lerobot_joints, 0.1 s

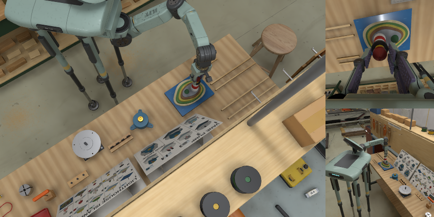R joints -23 119 77 84 61 105 -14, 684 -215 204, -1 0 -100, -81 -59 0, 37. Torso joints 606. Base. Camera 594 -808 1412, -4 31 -95, 98 17 1
{"j1.pos": -23.4, "j2.pos": 118.8, "j3.pos": 76.9, "j4.pos": 84.0, "j5.pos": 61.5, "j6.pos": 104.5, "j7.pos": -14.0, "grip.pos": 31, "t1.pos": 605.6, "forward.pos": 0.0, "left.pos": 0.0, "turn_left.pos": 0.0}

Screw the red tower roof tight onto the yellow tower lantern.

{"j1.pos": -23.6, "j2.pos": 119.0, "j3.pos": 76.9, "j4.pos": 83.9, "j5.pos": 61.3, "j6.pos": 104.5, "j7.pos": -38.3, "grip.pos": 31, "t1.pos": 605.0, "forward.pos": -0.1, "left.pos": -0.2, "turn_left.pos": 0.0}
